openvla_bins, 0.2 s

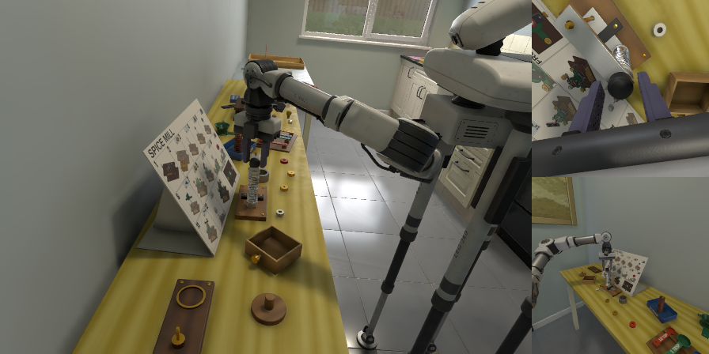R -29 -45 874, -8 87 48, 89 28 -36, 40. Camera 1402, 8 -88 -48

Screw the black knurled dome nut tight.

128 128 128 135 54 88 93
